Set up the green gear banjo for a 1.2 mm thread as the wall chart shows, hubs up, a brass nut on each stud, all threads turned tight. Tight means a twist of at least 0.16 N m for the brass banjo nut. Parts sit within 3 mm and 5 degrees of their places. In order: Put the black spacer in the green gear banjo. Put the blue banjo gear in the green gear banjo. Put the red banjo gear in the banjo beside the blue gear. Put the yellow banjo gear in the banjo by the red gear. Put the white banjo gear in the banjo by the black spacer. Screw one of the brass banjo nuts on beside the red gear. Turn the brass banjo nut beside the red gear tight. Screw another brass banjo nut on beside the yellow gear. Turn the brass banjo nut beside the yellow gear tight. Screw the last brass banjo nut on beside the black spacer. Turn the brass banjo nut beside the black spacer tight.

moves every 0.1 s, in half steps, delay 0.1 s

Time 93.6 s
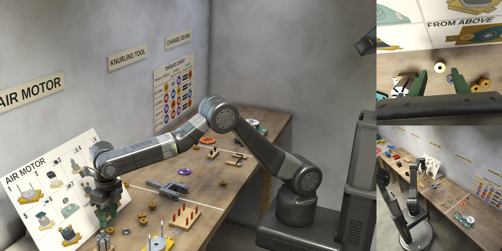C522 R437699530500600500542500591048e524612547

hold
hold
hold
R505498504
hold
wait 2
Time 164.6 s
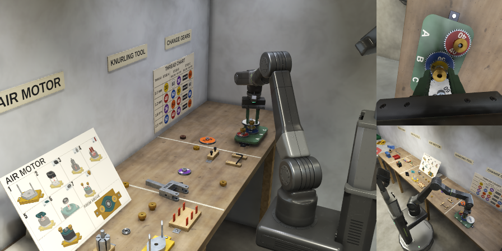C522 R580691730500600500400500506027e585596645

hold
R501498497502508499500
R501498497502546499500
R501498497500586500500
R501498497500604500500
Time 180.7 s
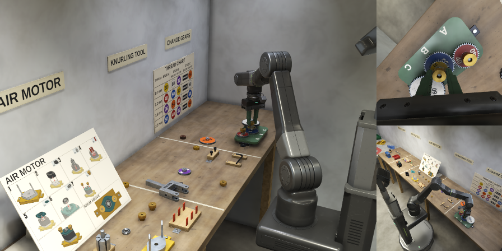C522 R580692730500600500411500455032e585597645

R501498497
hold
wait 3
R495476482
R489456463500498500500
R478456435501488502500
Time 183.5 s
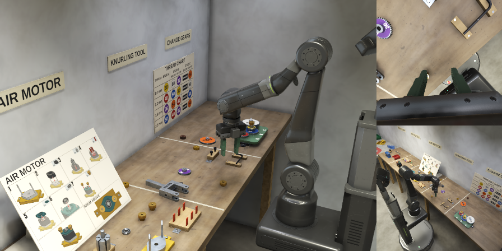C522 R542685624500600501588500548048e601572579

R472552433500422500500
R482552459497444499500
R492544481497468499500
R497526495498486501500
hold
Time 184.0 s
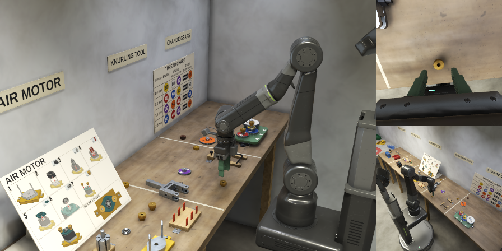C522 R536697609501600500543499590048e593572581

hold
hold
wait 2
R499502503
hold
R501500502
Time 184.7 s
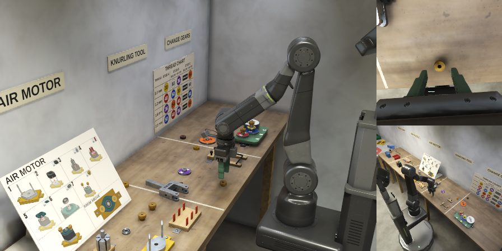C522 R536699609500600500542500591048e592572581

hold
hold
R500512500
R500526500
R500534500
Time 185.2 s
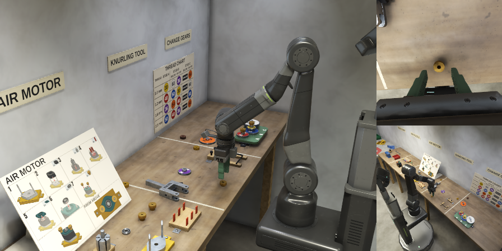C522 R536700609500600500542500591048e591573581

R500536500
R500532500
R502524499
R502512499
hold
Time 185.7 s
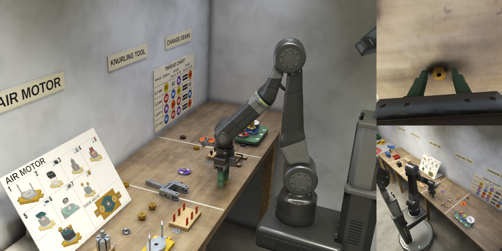C522 R536708609500600500542500591048e582574583

hold
R501498502500500500460
R501500502500500500460
R500500500500500500460
hold
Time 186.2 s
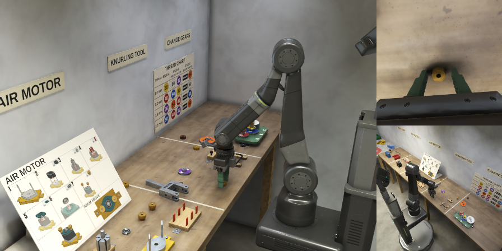C522 R536709610500600500542500591048e581574583

R502498499500500500460
R502500499500500500490
R500500500500500500490
R500500500500500500490
hold
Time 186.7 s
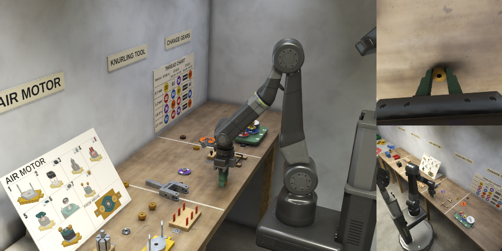C522 R536709609500600500542500591027e581574583

hold
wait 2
R501474502
R502446504
R507424512
R508412527
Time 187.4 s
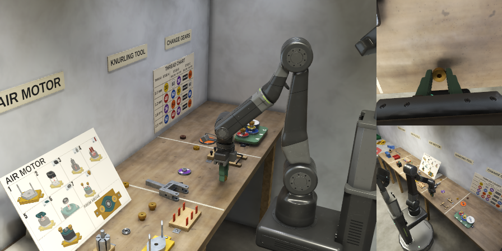C522 R536701610500600500542500591027e587573582

R516418550500496500500
R523436572500492500500
R530458588502480499500
R532474596502468499500
R532488601502460499500
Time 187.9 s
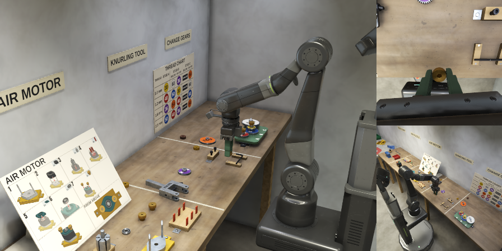C522 R542683628499600500531501595027e601572579

R532498601502452499500
R533502603502450499500
R533502603502450499500
R533502603502450499500
R534502600502448499500
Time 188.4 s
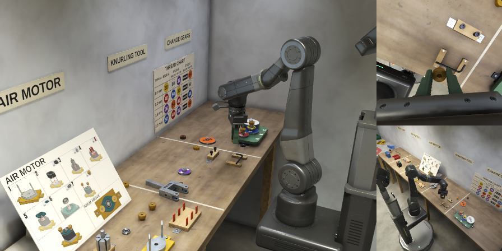C522 R551682656499600499487501599027e592573588

R534502600502448499500
R533502603502450499500
R533502603502450499500
R534502600502450499500
R533502598502450499500
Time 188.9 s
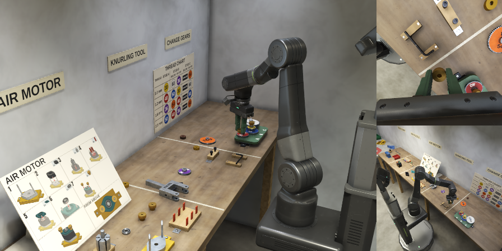C522 R561682684500600500442500581027e586577606

R531500599500450500500
R531500599501450502500
R533500598503450501500
R535500597502450499500
R533498598502450499500
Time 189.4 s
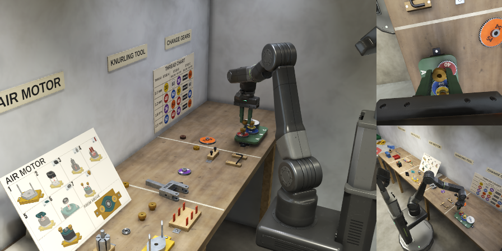C522 R570683712500600500411500545027e583585627

R533500598500450500500
R534500595500454500500
R532504592503462501500
R528506585503470501500
R522510565502482499500
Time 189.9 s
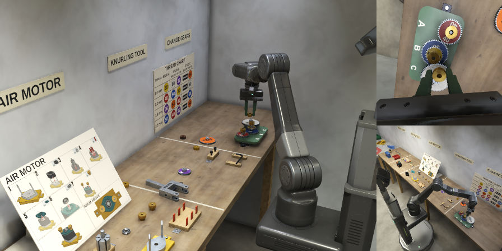C522 R579683739500600500400500505027e584599648

R517512543
R508506519
R502500504501500502500
hold
hold
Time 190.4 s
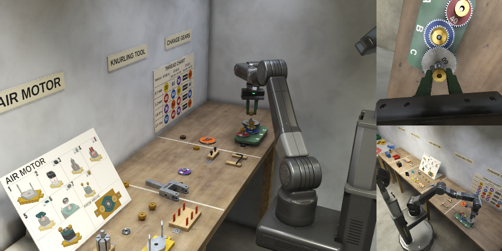C522 R582686748500600500400500500027e585607657

hold
hold
R502496495
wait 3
R500506496
R502516495
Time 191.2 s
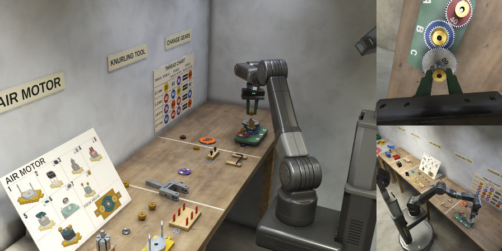C522 R582686747500600500400500500027e585607657

R502520495
R502520495
R501514497
R501512497
hold
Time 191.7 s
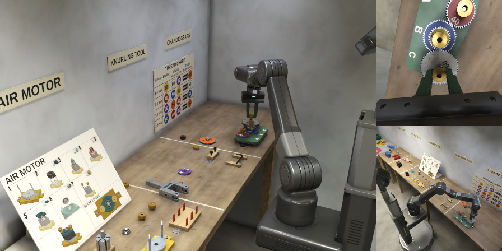C522 R582690747500600500400500500027e585607657

R501502497
hold
hold
R500498496500542500500
R500498496500586500500
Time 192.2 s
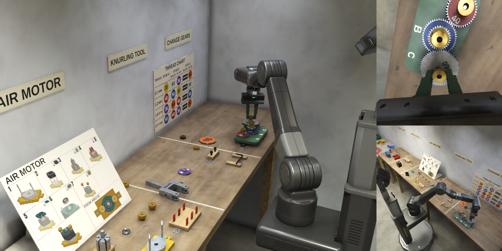C522 R582691747500600500400500504027e585608658

R500498496500600500500
R501498497499602498500
R501498497499604498500
R503498496500604500500
R503498496500602500500
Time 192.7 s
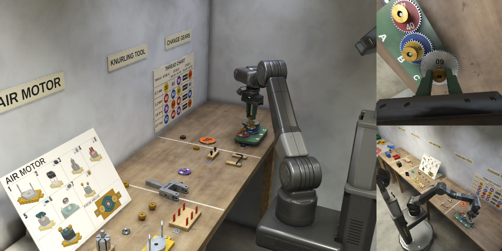C522 R582691747500600500446500584027e584608658

R502498495500602500500
R502498495500602500500
R502498495500602500500
R502498495498602501500
R502498495498602501500
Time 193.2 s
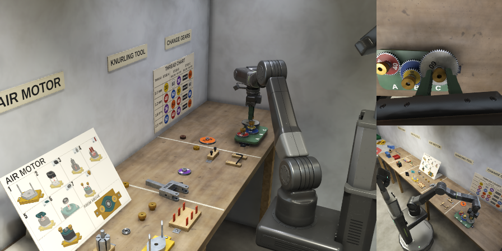C522 R582691748500600501540499592027e584608657

R502498495500602500500
R502498495498602501500
R502498495498602501500
R502498495498602501500
R501498493498602501500
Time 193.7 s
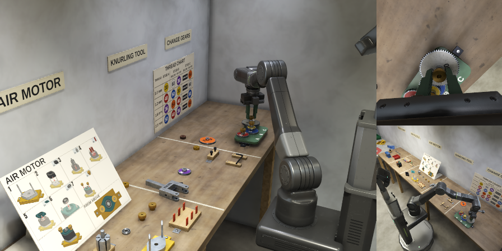C522 R582691748500600501598500518027e584608658

R501498493498602501500
R501498493498602501500
R501498493498602501500
R501498493498602501500
R501498493500602500500
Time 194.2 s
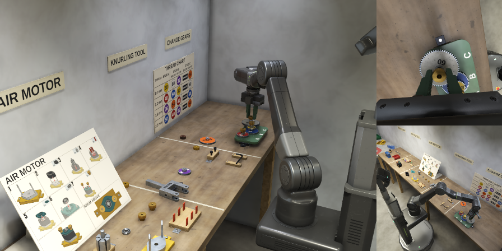C522 R582691748500600500570500429027e584608658

R499498494500602500500
R499496494498602501500
R499496494499600503500
R499496494501600502500
R499496494500602500500
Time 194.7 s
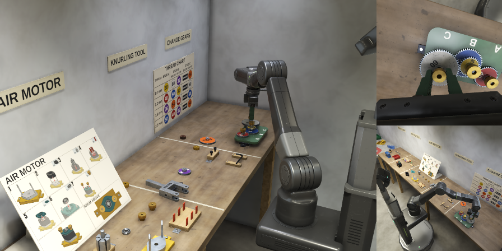C522 R582691747500600500481500402027e585608658

R500496496500602500500
R500496496500602500500
R500496496500596500510
R500496496500558500507
R500496496500520500500
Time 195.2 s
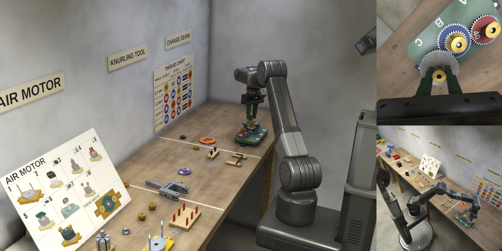C522 R582691747500600500411500455027e584608657

hold
hold
hold
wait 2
R501498497500454500500
R501498497500408500500
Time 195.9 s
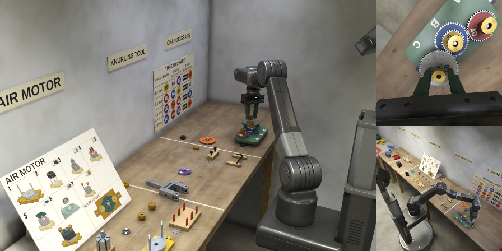C522 R582691747500600500409500459034e584608657

R501498497500394500500
R501498497500394500500
R501498497500392500500
R501498497500392500500
R501498497500392500500
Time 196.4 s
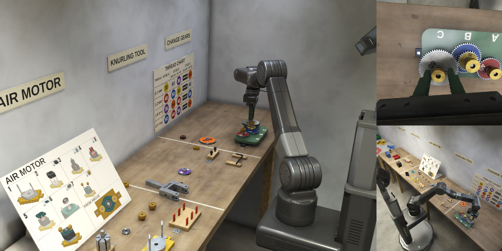C522 R582691747500600500482500402034e584608657

R501498497500394500500
R501496497500394500500
R501496497500392500500
R501498497498392501500
R501498497498392501500
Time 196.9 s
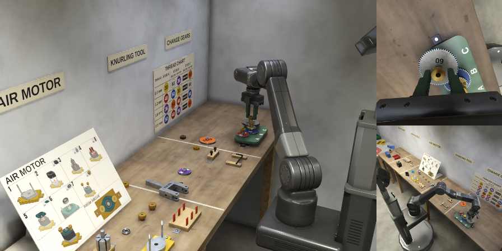C522 R582691747500600500575500434034e584607657

R501498497500394500500
R501498497501394502500
R499498498500392500500
R502498499500392500500
R501498497500392500500
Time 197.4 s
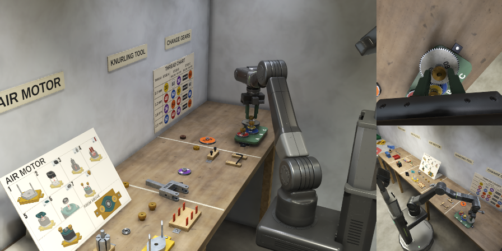C522 R582691747500600500595500530034e584608658

R501498497500394500500
R501496497500394500500
R501498497500392500500
R501498497501392502500
R501498497501392502500
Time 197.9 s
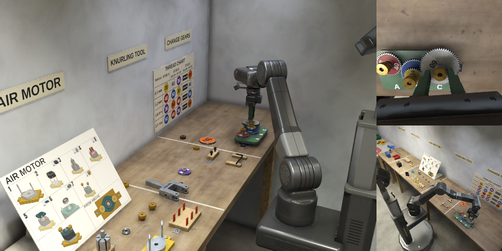C522 R582691747500600500524500597034e584608658

R501496497500394500500
R501498497502394499500
R501498497500392500500
R501496497500392500500
R501498497500392500500
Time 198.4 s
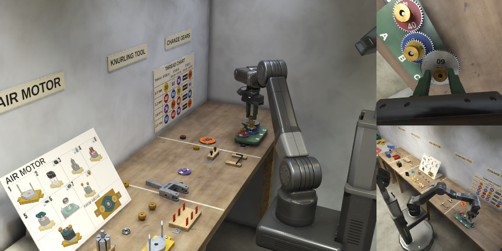C522 R582691747500600500429500571034e584608658

R501498497501400502500
R501498497501438502500
hold
hold
R499498498500500500466
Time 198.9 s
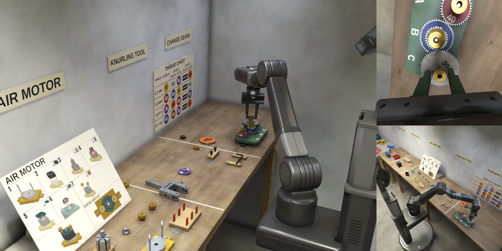C522 R582691747500600500400500509034e585608657

hold
R501498497
hold
hold
hold
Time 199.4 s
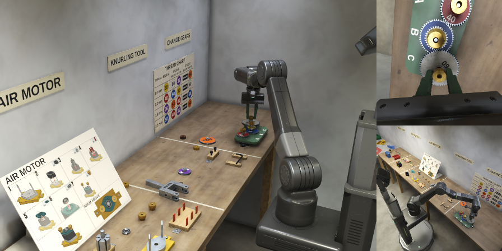C522 R582691747500600500400500509027e585608657

R501498497500508500500
R501498497500546500500
R501498497500586500500
R501498497500604500500
R503498496500608500500
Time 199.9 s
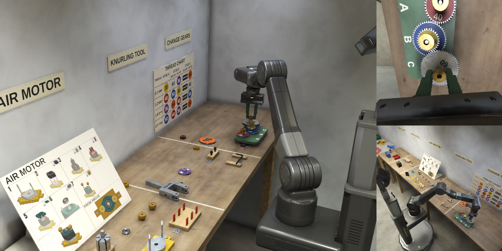C522 R582691747500600500409500542027e584608657

R503498496500608500500
R503498496499608498500
R504498495499608498500
R504498495500606500500
R504498495500606500500
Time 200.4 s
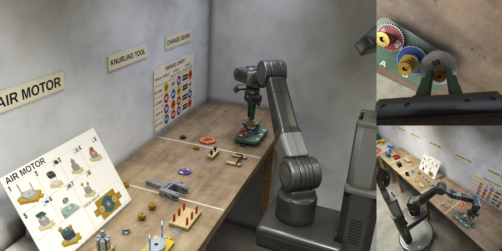C522 R581691747500600500490500599027e584608657

R505498493499608498500
R505498493497608499500
R505498493498608501500
R504498491497608499500
R504498491497608499500
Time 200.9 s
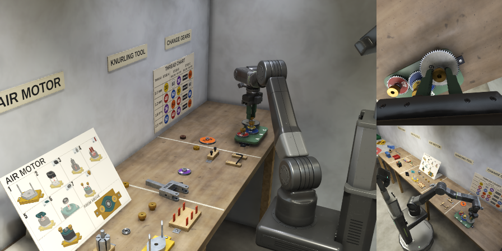C522 R582691748499600501580500561027e585608657

R502498492497608499500
R501498490497608499500
R501498490498606501500
R501498490498606501500
R500498491498608501500
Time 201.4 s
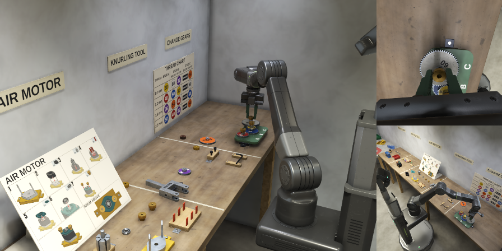C522 R582691748500600501593500463027e585608657

R500498491498608501500
R500498491498608501500
R498498492498608501500
R498498492498606501500
R499498494499606503500
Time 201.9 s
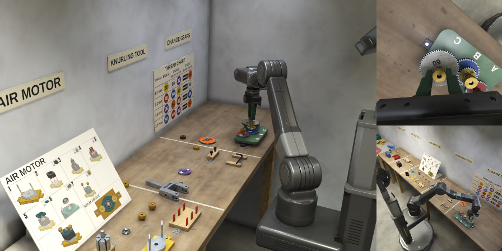C522 R582691748501600501516500401027e584608657

R499498494499608503500
R497498495500608500500
R497498495500606500500
R498498496500600500510
R498498496500562500507
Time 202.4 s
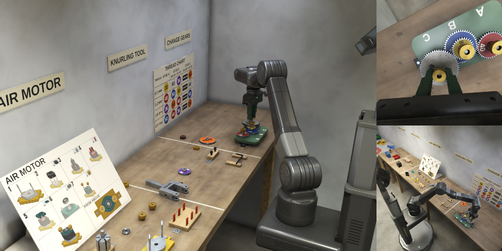C522 R582691747500600500424500435027e584608657

hold
R500498496501502502500
hold
R502498499500500500500
hold
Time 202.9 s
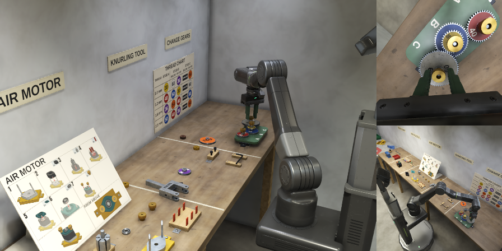C522 R582691747500600500409500458034e585607657

hold
hold
R501498497500454500500
R501498497500408500500
R501498497500394500500
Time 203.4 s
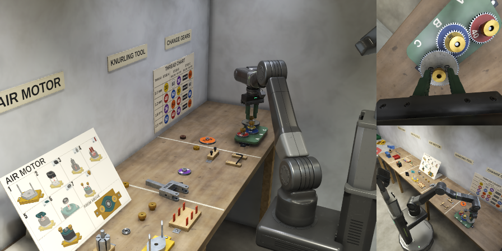C522 R582691747500600500416500446034e584608658

R501498497500394500500
R501498497500392500500
R501498497500392500500
R501498497500394500500
R501498497500394500500
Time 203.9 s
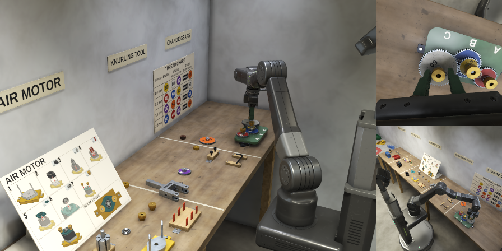C522 R582691747500600500502500400034e584608658

R501498497500392500500
R501498497500392500500
R501498497500392500500
R501496497500392500500
R501496497498394501500
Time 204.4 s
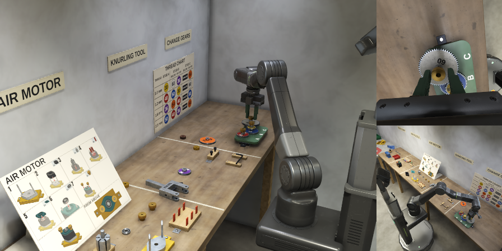C522 R582691747500600500587500450034e584608657

R501498497500394500500
R501500497500392500500
R501498497500392500500
R501498497500394500500
R501498497500394500500
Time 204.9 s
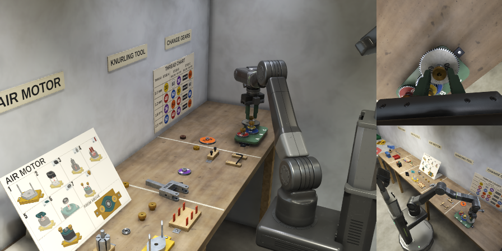C522 R582691747500600500587500549034e584608658

R499498498500392500500
R501498497500392500500
R501498497500392500500
R501496497500392500500
R501498497500394500500
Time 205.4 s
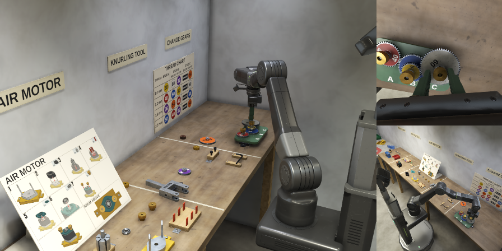C522 R582691747500600500503500600034e584608658

R501498497501394502500
R501498497501392502500
R501498497500392500500
R501498497500394500500
R501498497500400500500
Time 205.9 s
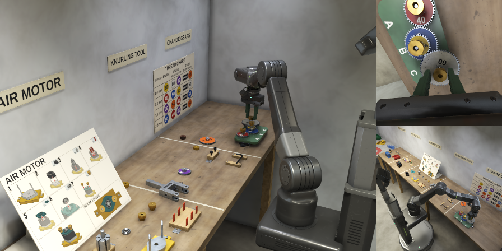C522 R582691747500600500416500554034e584608658

R501498497500438500500
hold
hold
R501498497501500502467
hold
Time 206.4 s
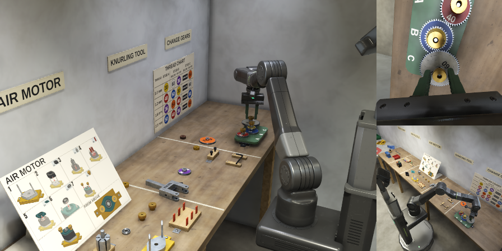C522 R582691747500600499400500510034e584608658

R501496497502500499500
hold
R501498497500500500500
hold
R501498497500508500500
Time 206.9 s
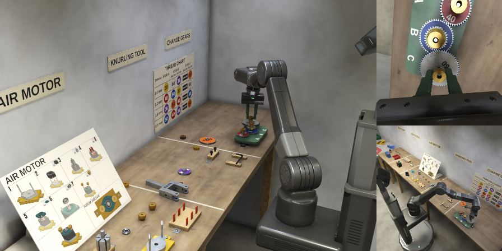C522 R582691747500600500400500510027e584608658

R501498497500546500500
R501498497500586500500
R501498497500604500500
R503498496500606500500
R503498496500606500500
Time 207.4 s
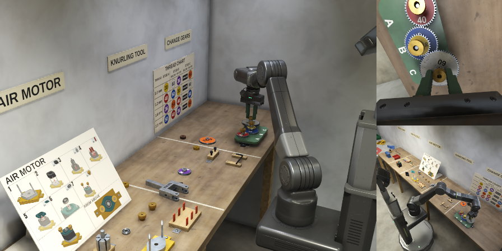C522 R582691747500600500427500568027e584608657

R503498496500608500500
R504498495500608500500
R504498495500608500500
R504498495500608500500
R505498493499608498500
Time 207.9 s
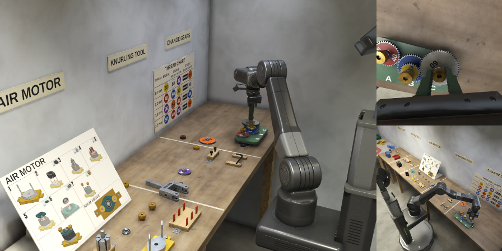C522 R581691748500600501520499598027e584608657

R505498493497608499500
R505498493498608501500
R504498491497608499500
R504498491497608499500
R502498492497606499500
